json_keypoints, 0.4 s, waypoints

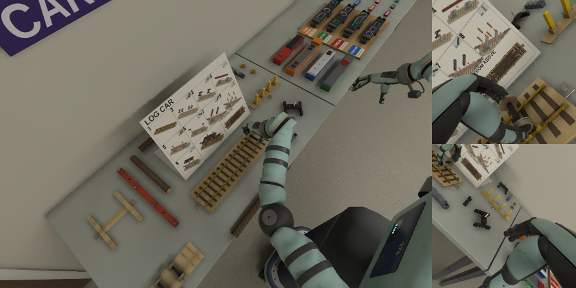R 337 -448 1057, 0 0 -100, 100 0 0, 81, tips 13 -10 103, 18 89 104, 3 90 105. L 585 -131 918, -1 0 -100, -100 0 1, 48, tips 14 -8 105, 20 -69 105, 6 -69 105. Base. Camera 361 311 1711, 35 -35 -87, -76 -65 -4
{"right": {"points": [337.0, -448.4, 1176.8, 286.4, -448.3, 1056.9, 387.0, -448.2, 1056.7], "thumb": [12.6, -10.3, 103.3], "index": [17.8, 89.0, 104.3], "middle": [3.4, 89.6, 105.3]}, "left": {"points": [585.8, -130.7, 1038.1, 551.0, -130.9, 918.4, 619.3, -131.1, 917.9], "thumb": [13.5, -8.2, 104.9], "index": [20.0, -69.1, 105.2], "middle": [5.8, -69.1, 105.2]}, "base": [0.0, 0.0, 0.000]}

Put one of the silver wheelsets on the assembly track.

{"right": {"points": [336.9, -449.1, 1176.7, 286.4, -448.8, 1056.8, 387.0, -448.7, 1056.6]}, "left": {"points": [587.6, -129.3, 1036.1, 558.6, -128.6, 916.7, 612.2, -129.5, 915.7], "thumb": [14.5, -22.3, 103.8], "index": [19.3, -62.7, 105.4], "middle": [4.7, -63.6, 104.4]}}
